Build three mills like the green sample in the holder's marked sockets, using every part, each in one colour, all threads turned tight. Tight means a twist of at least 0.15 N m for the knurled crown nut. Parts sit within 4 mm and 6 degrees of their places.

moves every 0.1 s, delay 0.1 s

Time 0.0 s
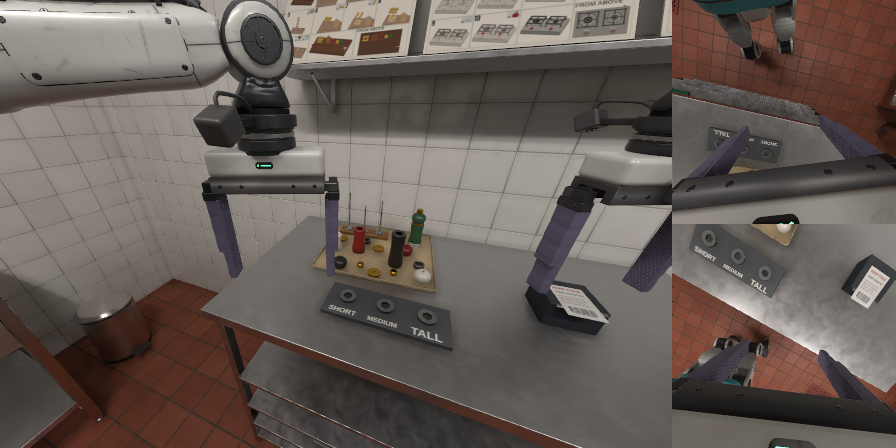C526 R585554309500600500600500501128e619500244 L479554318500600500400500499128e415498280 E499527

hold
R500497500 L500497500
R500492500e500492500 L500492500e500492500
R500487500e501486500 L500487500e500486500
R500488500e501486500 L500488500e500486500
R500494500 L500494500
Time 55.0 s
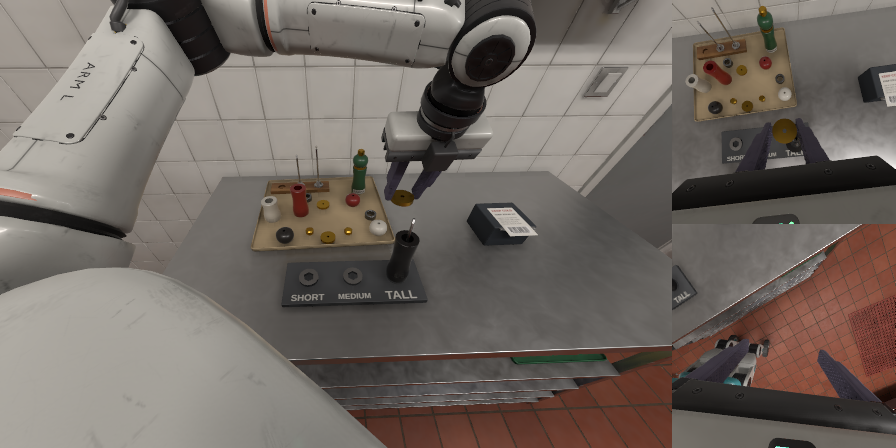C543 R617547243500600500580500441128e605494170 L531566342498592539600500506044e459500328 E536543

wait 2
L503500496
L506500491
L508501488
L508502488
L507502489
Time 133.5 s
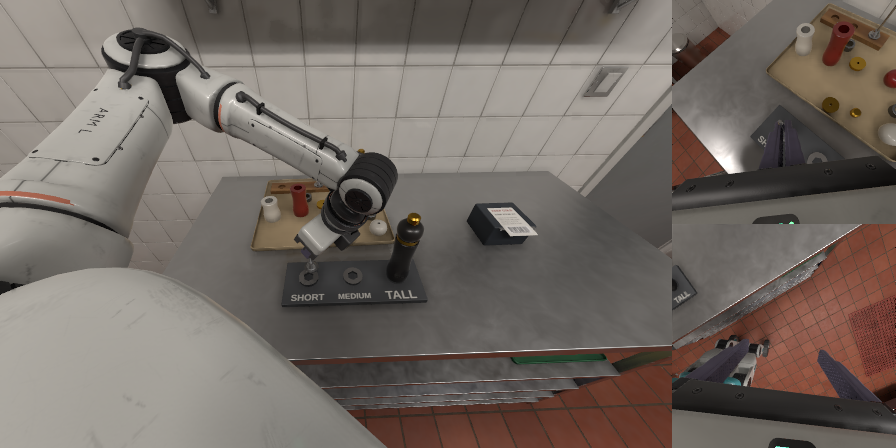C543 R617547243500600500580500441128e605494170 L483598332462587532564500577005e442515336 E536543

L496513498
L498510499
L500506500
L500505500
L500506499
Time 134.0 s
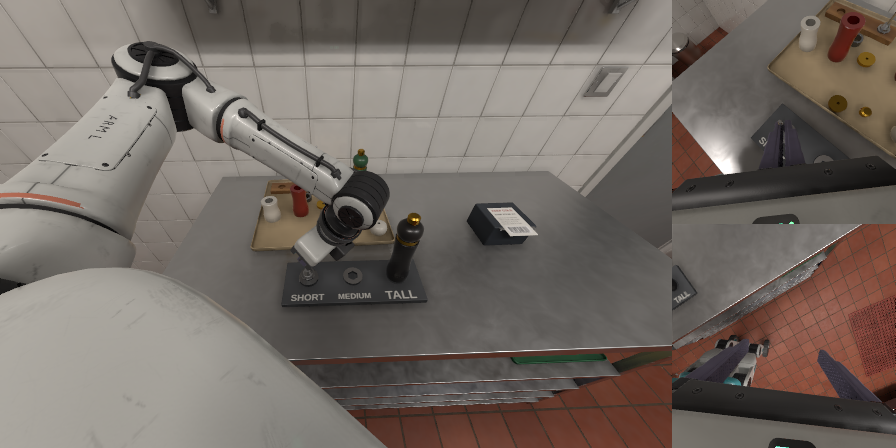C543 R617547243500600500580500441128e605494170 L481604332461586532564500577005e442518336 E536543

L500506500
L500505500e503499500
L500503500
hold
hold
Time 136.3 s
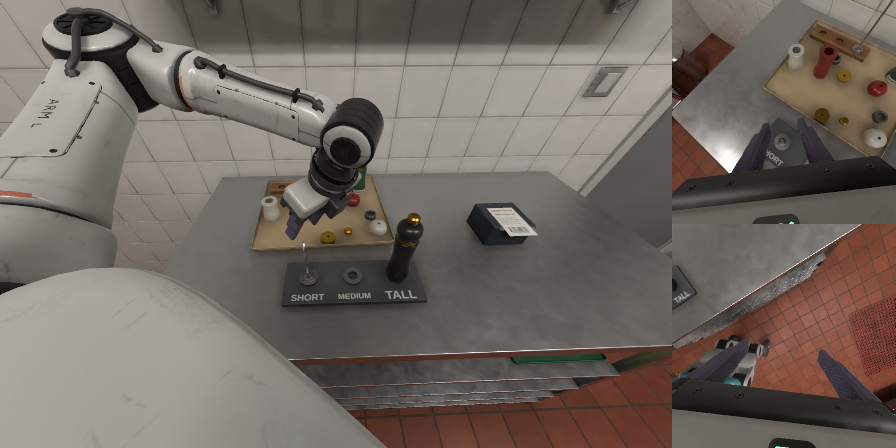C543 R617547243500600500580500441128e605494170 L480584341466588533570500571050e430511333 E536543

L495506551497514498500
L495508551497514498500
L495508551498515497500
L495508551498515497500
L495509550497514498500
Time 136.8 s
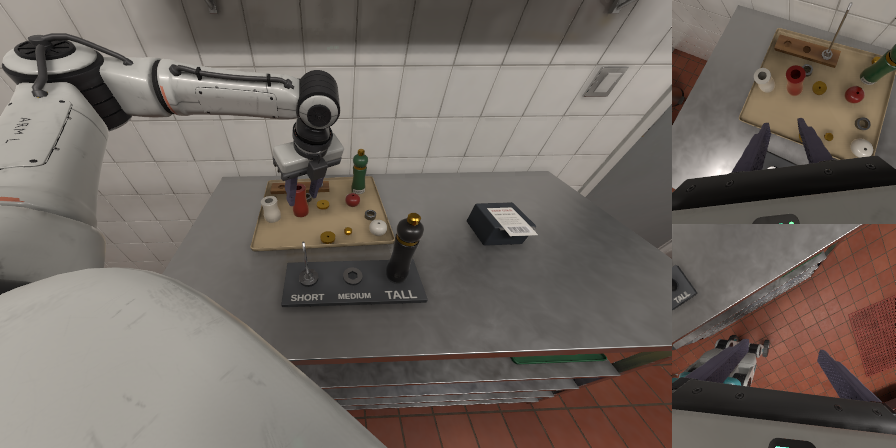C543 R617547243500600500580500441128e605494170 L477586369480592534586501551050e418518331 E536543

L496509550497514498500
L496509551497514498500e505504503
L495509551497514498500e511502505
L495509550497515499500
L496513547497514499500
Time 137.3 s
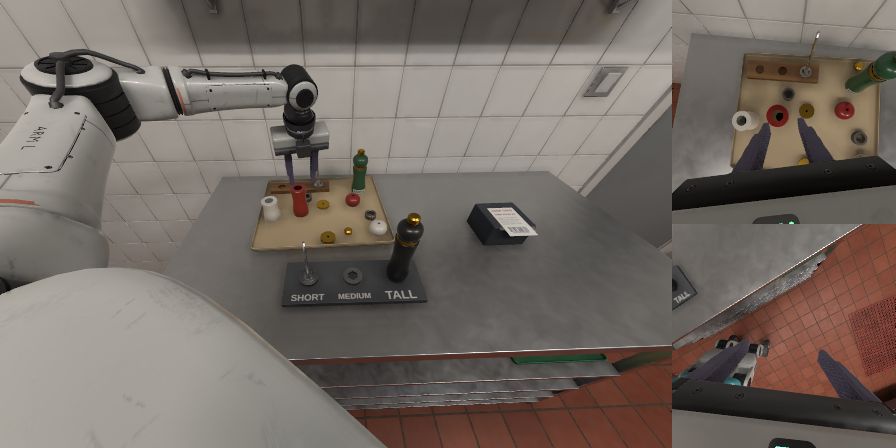C543 R617547243500600500580500441128e605494170 L474590397491595530596500527050e419521332 E536543

L497522544497513499500
L498531535498510500500
L499538522499506500500
L500536510500503500500
L501527503
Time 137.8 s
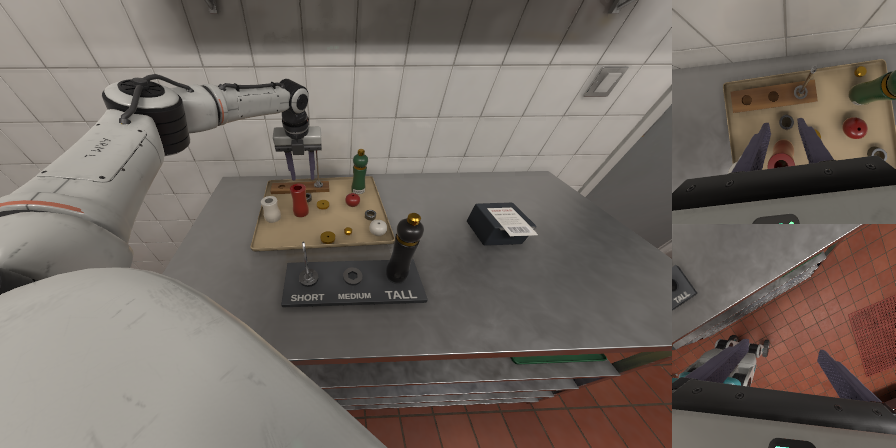C543 R617547243500600500580500441128e605494170 L472603417498597525600501506050e433529337 E536543

L501515501
L501507500
hold
hold
hold
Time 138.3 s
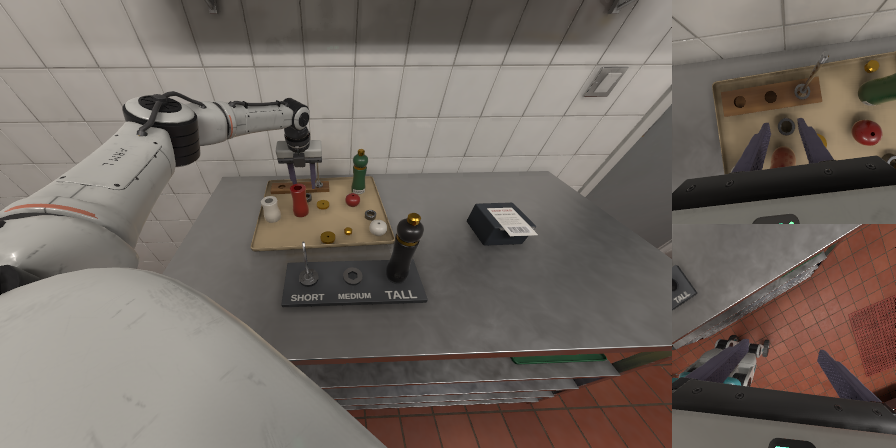C543 R617547243500600500580500441128e605494170 L472611418498597526600501506050e434533338 E536543

hold
L501508500
L502516499
L502520499e503507500
L501520500e505506501
L500517500500500499500
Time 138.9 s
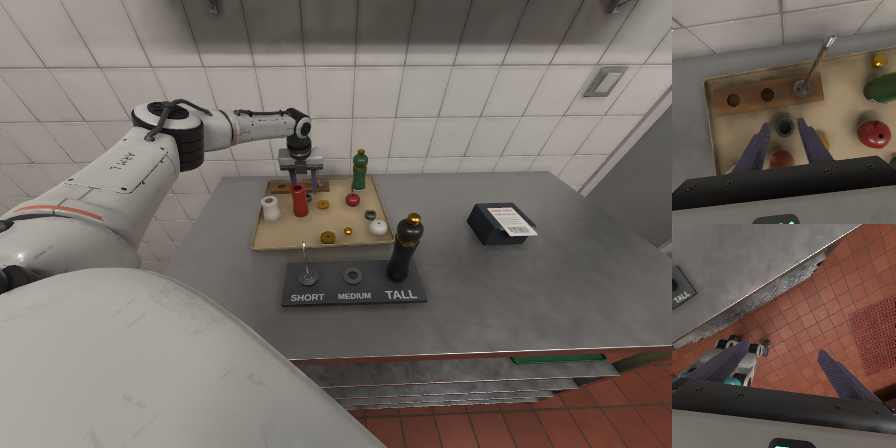C543 R617547243500600500580500441128e605494170 L473618417498597526600501505050e435535338 E536543

L500512500
L500506500
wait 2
L500500500500500500460
L500500500500500500460
L500500500500500500460
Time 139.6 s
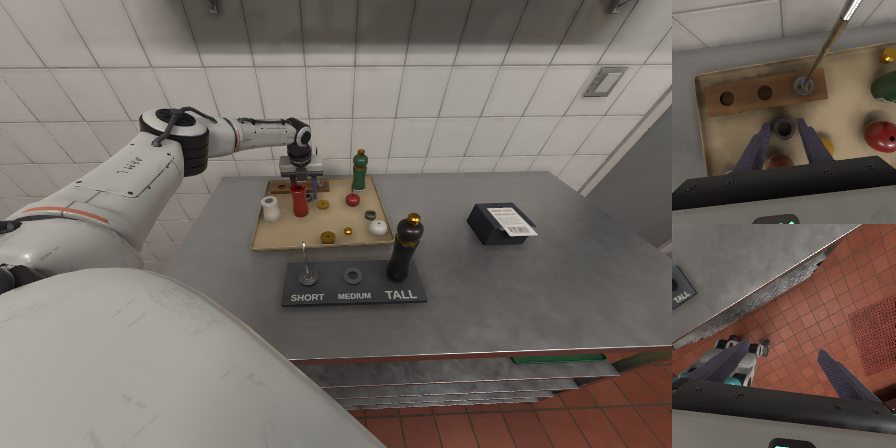C543 R617547243500600500580500441128e605494170 L473623417499597526600500505050e436538338 E536543

hold
L500500500500500500460
L500500500500500500466
L500498500
L500490500
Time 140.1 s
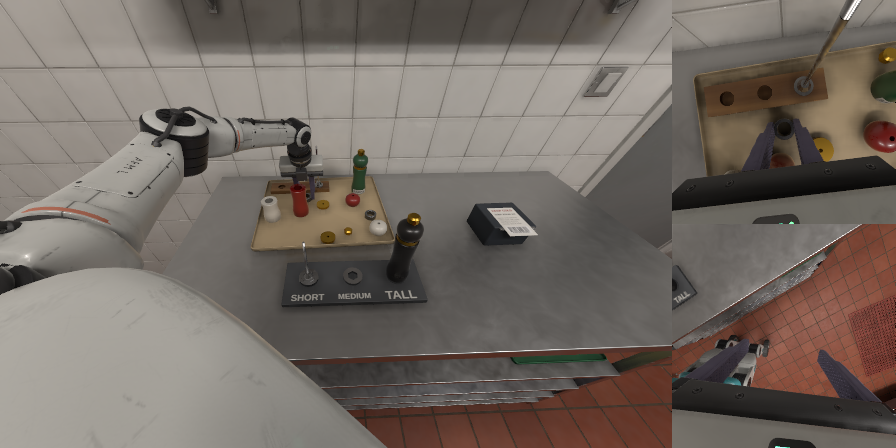C543 R617547243500600500580500441128e605494170 L473623417499597526600500505034e436538338 E536543

L500480500
L500468500
L500457500
L500451498e496476498
L500451495500499501500
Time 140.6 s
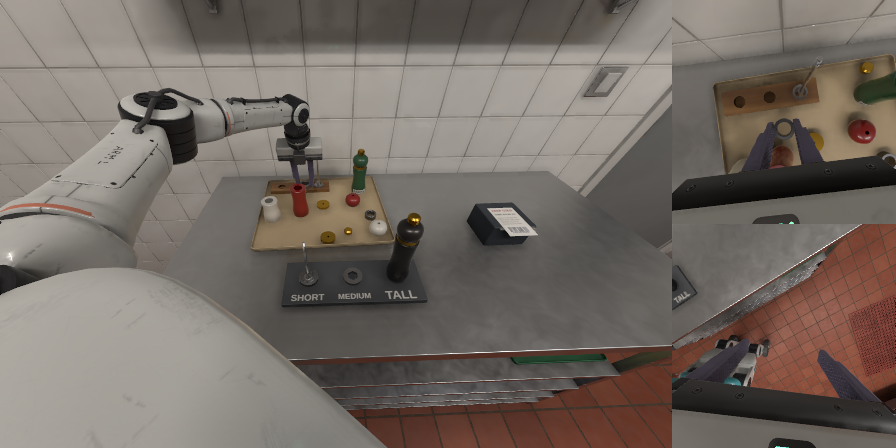C543 R617547243500600500580500441128e605494170 L473606417499597526600500505034e433532338 E536543

L501454485500497501500
L503460474500494500500
L504471463499491500500
L505482455499489500500
L505491451499488500500
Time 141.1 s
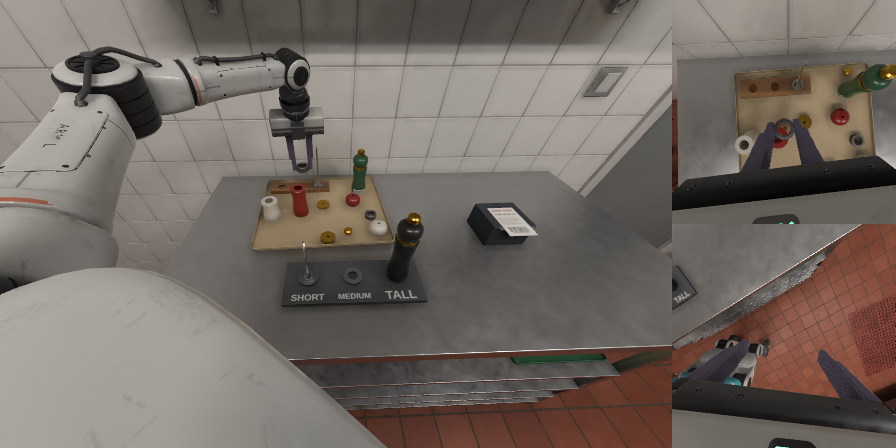C543 R617547243500600500580500441128e605494170 L475585401495596526598500518034e422520333 E536543

L505495449499488500500e481494491
L505496449499488500500e485494492
L506497448499488500500e489496494
L506498448499488500500e493497496
L506497448498488500500e496496497
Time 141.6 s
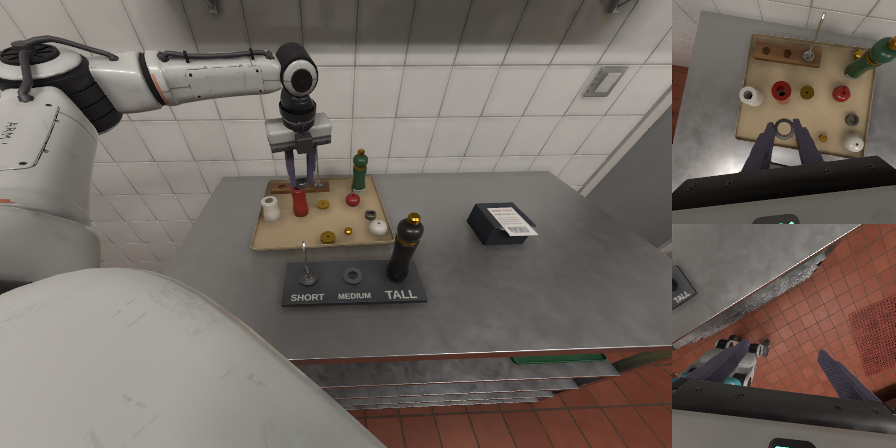C543 R617547243500600500580500441128e605494170 L477582376490596525593499538034e415518330 E536543

L506497448498488500500e499495498
L506497448499488500500e501494499
L506497448499488500500
L506497448499488500500
L506498451499488500500
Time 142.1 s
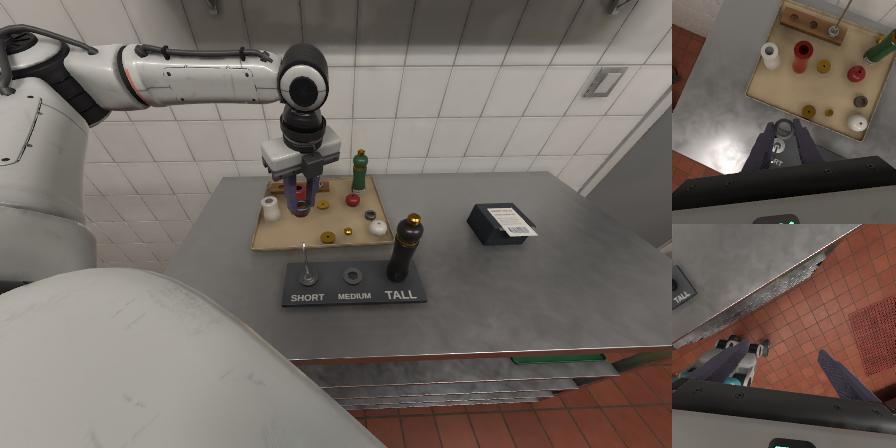C543 R617547243500600500580500441128e605494170 L479580348485596522582499557034e414515328 E536543

L505500457498489500500
L504504470498493500500
L502508483499496500500
L501507492
hold
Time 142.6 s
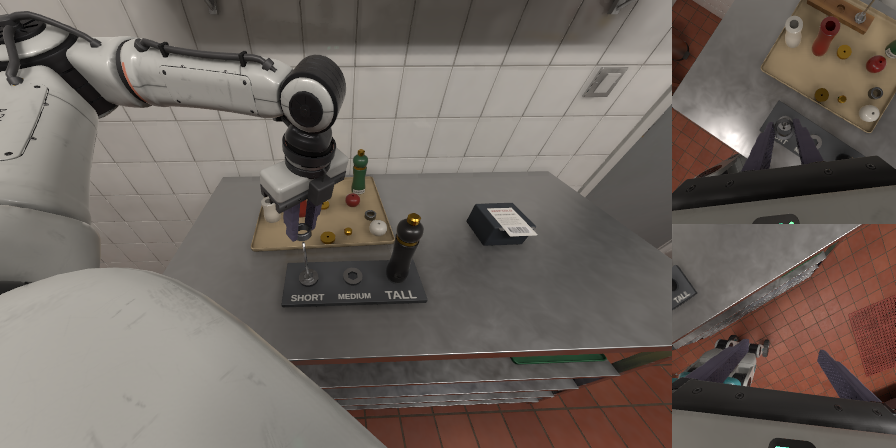C543 R617548243500600500580500441128e605494170 L481582332482596520573500568034e419513329 E536543

hold
hold
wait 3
L500503500e500498499
L499507500e500501500
L500514500e500505502
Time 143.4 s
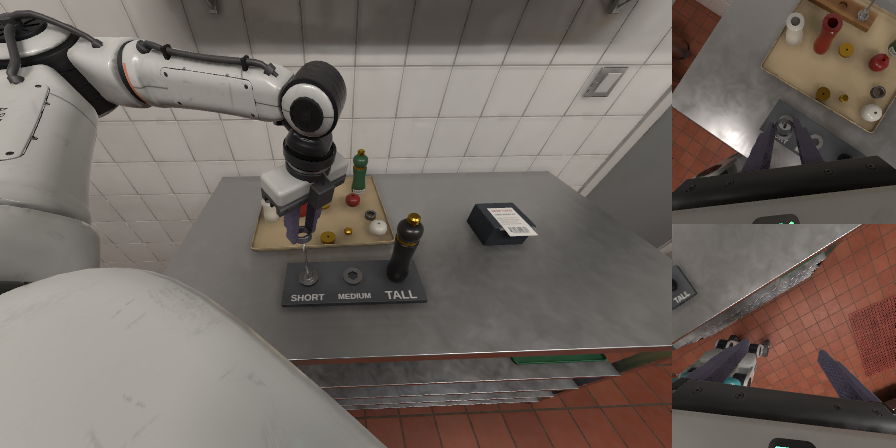C543 R617547243500600500580500441128e605494170 L481583332482597519573500568034e419512329 E536543

L500522500e501506503
L500532500
L500539499
L500542500
L500540500
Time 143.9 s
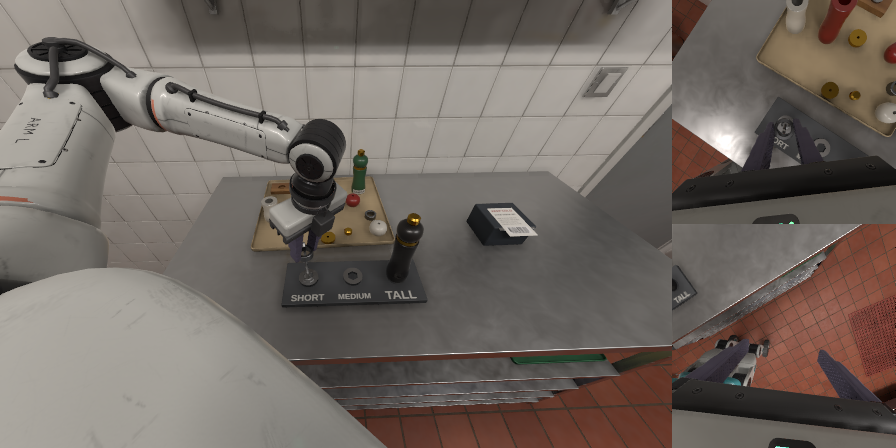C543 R617548243500600500580500441128e605494170 L481602332482596519573500568034e421519332 E536543

L500531500
L500522500e504507503
L501516500e504503502
L500513500e504502501
L500511499e501504502
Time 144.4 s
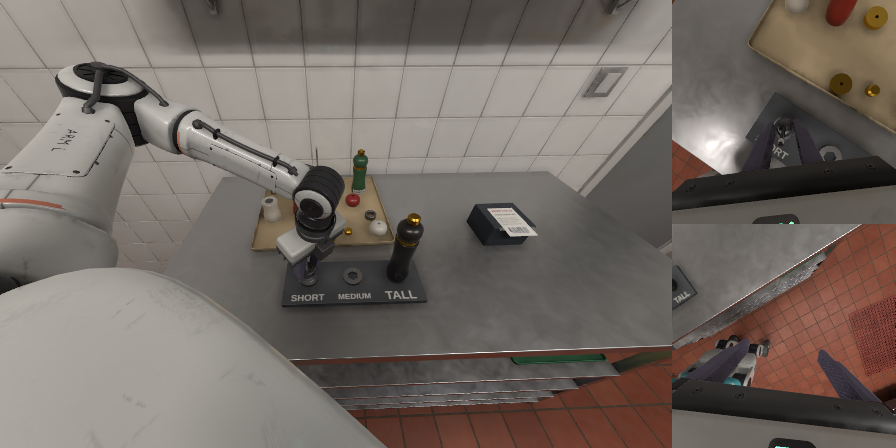C543 R617547243500600500580500441128e605493170 L481614332482597519573500568034e424523334 E536543

L500510500e501504502
L500506500
hold
hold
hold
L500502500499500500528
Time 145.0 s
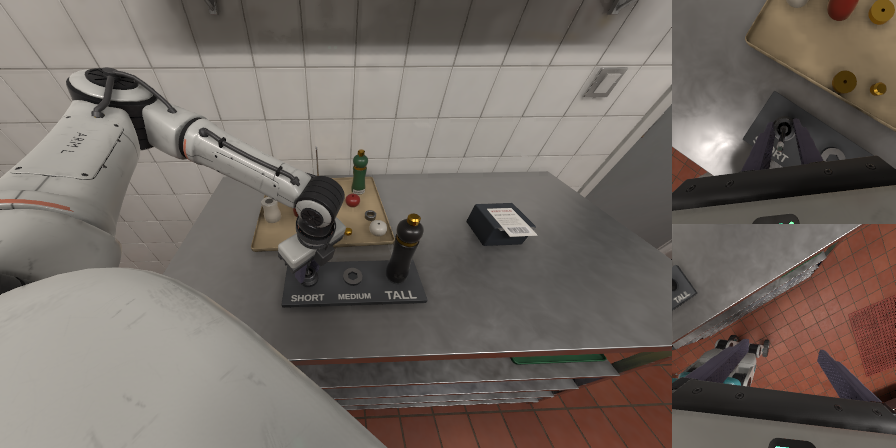C543 R617548243500600500580500441128e605494170 L481617332482596519573500568034e425525335 E536543

hold
hold
hold
hold
hold
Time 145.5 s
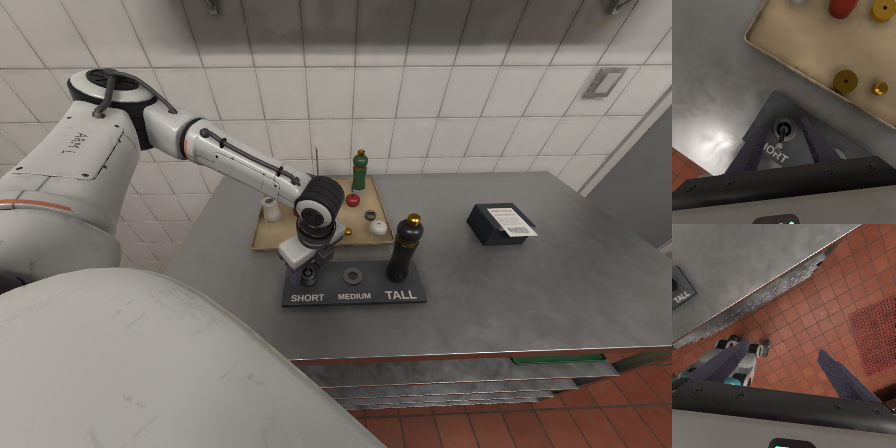C543 R617548243500600500580500441128e605494170 L481618332482597519573500568062e425525335 E536543

L498495501500501500500
L497488505500502499500
L492485516499505499500
L484487530497510498500
L478490539496513497500
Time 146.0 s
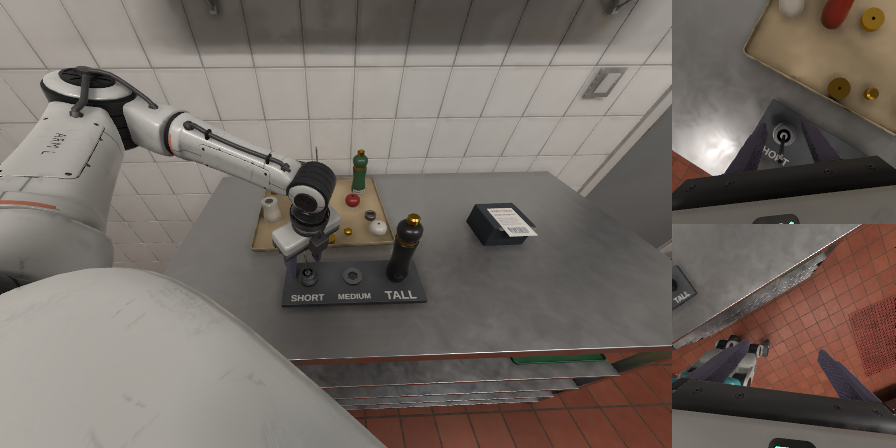C543 R617548243500600500580500441128e605494170 L478613337485597518577500564062e419524333 E536543

L476490543496514497500
L475490544496515497500
L475490544496515498500
L475490544496515498500
L475489544495515498500
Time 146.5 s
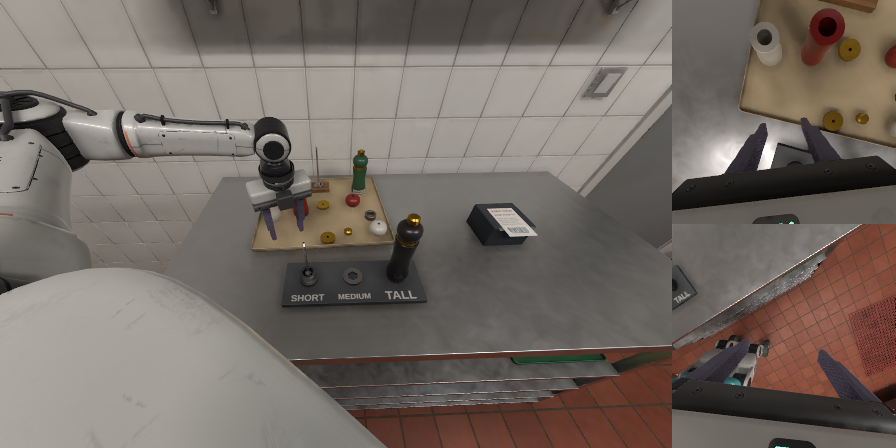C543 R617548243500600500580500441128e605494170 L465607361494599512591500541062e401529324 E536543

L475490543495515499500
L475490543496515499500e507493504
L476490542496515499500
L477490541496514499500
L481497532497511500500
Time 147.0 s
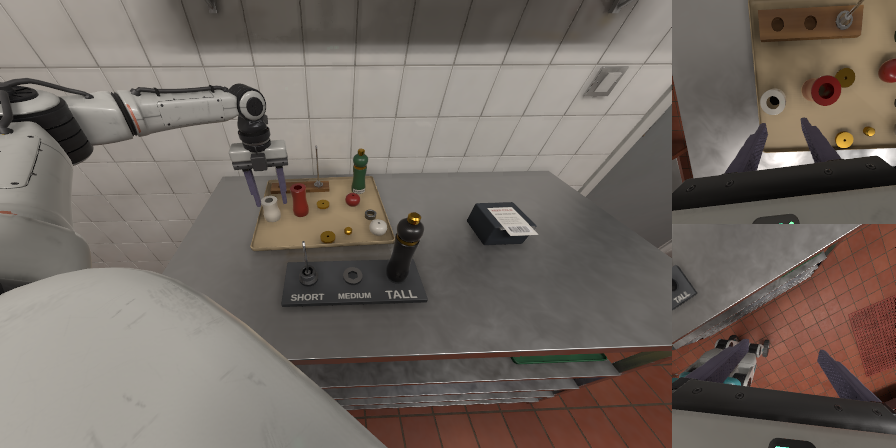C543 R617547243500600500580500441128e605493170 L450600386500600502599499512062e405527326 E536543

L487504520499507501500
L494506510500503501500
L498503504500501500500
hold
hold
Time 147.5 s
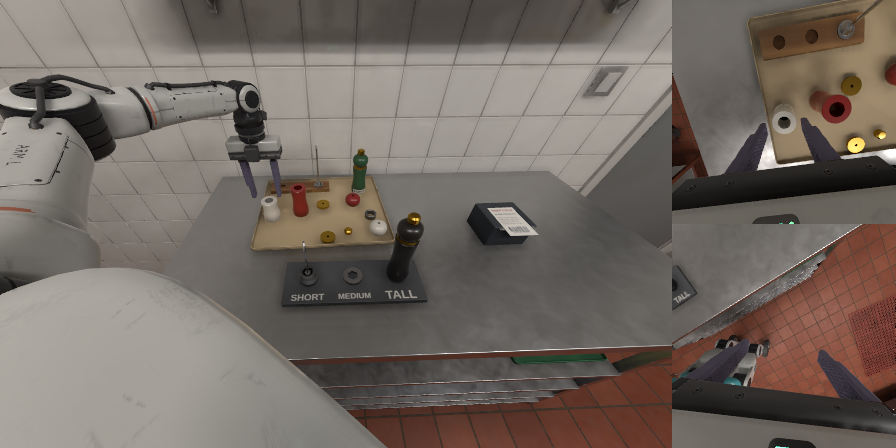C543 R617547243500600500580500441128e605493170 L447602392500600500600500505062e408527328 E536543

hold
hold
L500508500
L500516500
L500520500
L500519500
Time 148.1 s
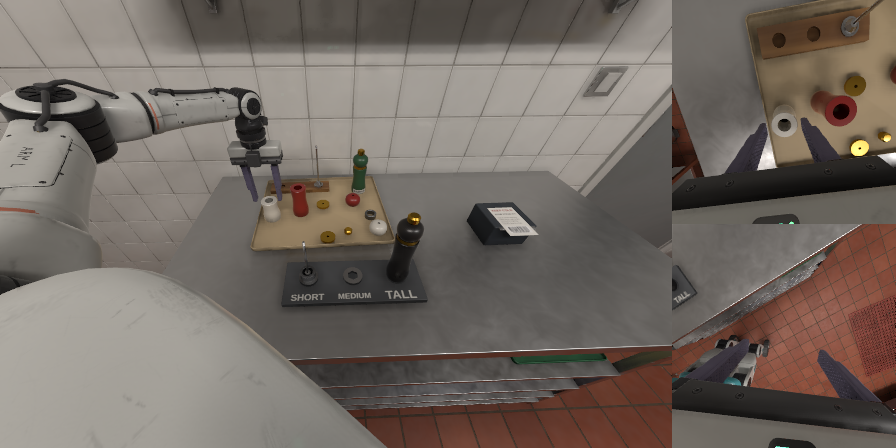C543 R617547243500600500580500441128e605493170 L447607392500600500600500505062e408528328 E536543

L500515500
L500511500
L500506500
hold
hold
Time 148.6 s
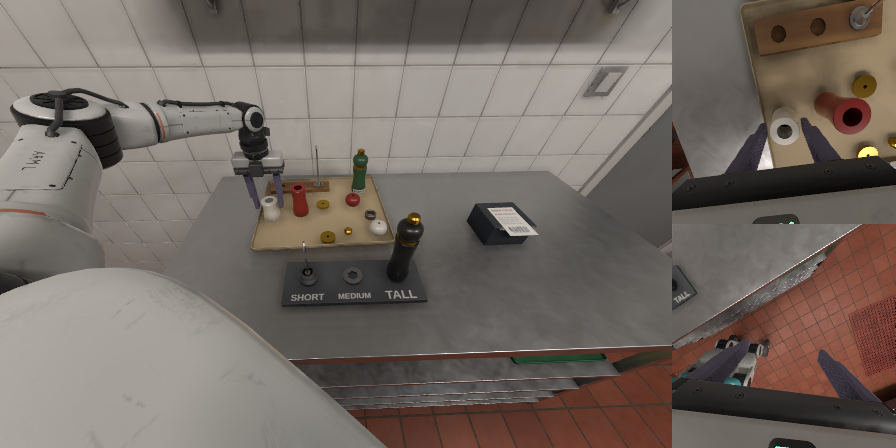C543 R617547243500600500580500441128e605493170 L447613392500600500600500505062e409530329 E536543

L500500500500500500460
L500500500500500500460
L500500500500500500460
L500500500500500500460
L500500500500500500490
L500500500500500500490
L500498500500500500490
L500490499
L502481495
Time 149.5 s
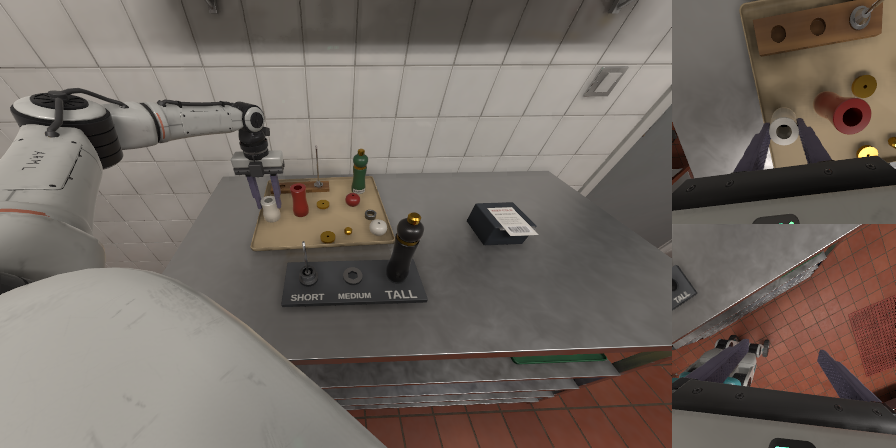C543 R617547243500600500580500441128e605493170 L447613392500600500600500505047e409530329 E536543

L508476482e489490492
L514475469e483492488
L516475462
L517475459
L518475458
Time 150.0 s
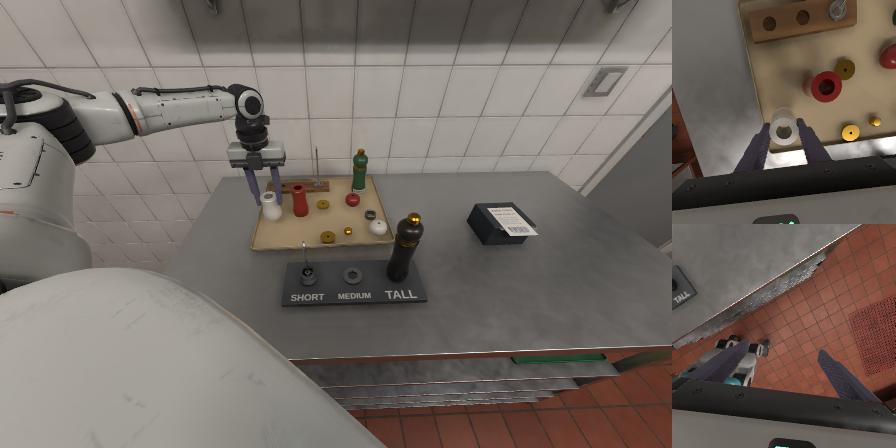C543 R617547243500600500580500441128e605494170 L452600380500600501600500505047e402527324 E536543

L519475457
L519476457
L518476458
L518476458
L519475457e502490500
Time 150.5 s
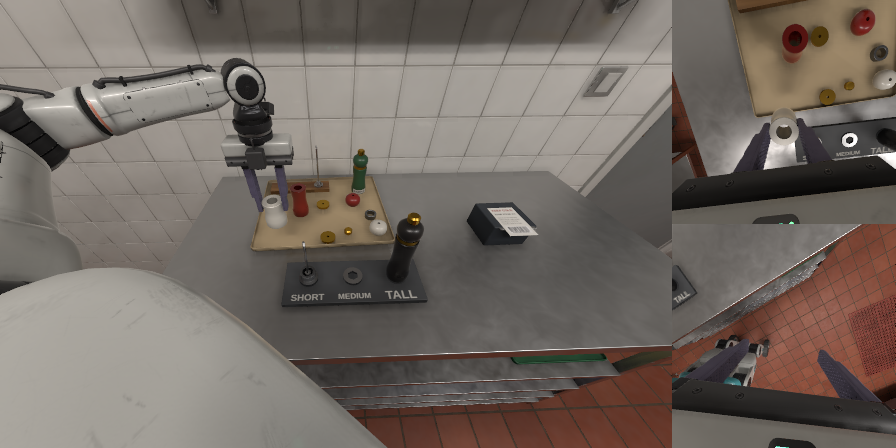C543 R617547243500600500580500441128e605494170 L462587357500600501600500505047e397528320 E536543

L519475457e506487502
L519476457e507486503
L518478460
L516481464
L512491473
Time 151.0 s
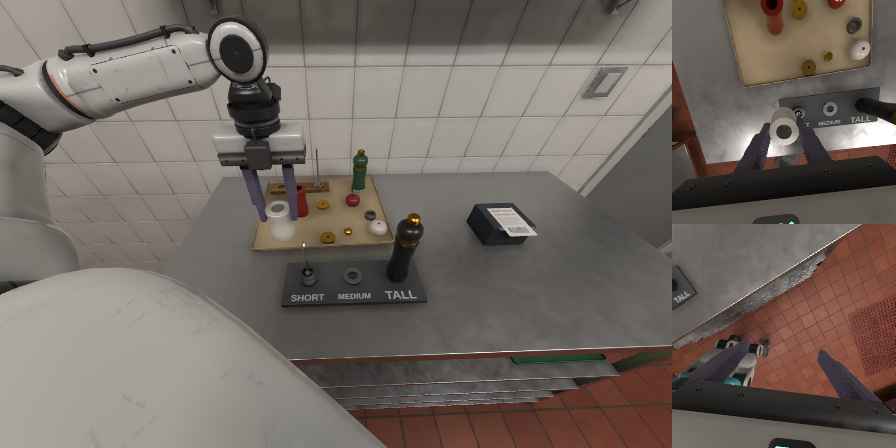C543 R617548243500600500580500441128e605494170 L471574334500600501600500505047e399522321 E536543

L507500484
L503503493
L501501498
hold
hold
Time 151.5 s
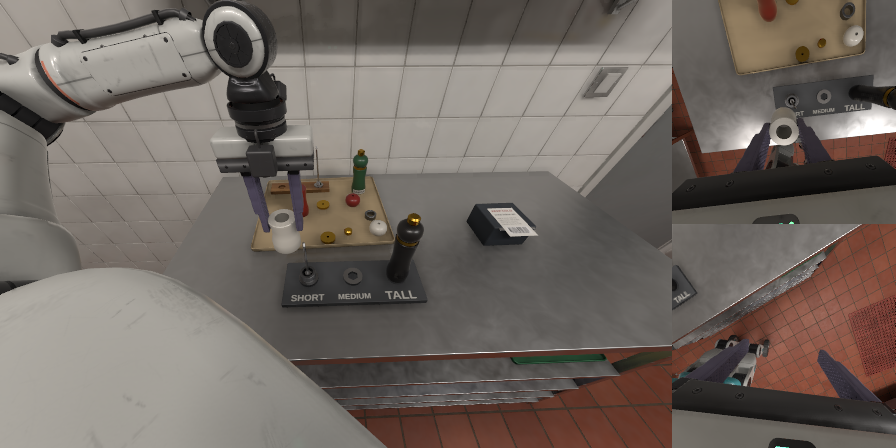C543 R617548243500600500580500441128e605494170 L475573326500600500600500505047e401519322 E536543

hold
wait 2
L506500504
L511501507
L513501509
L512502508
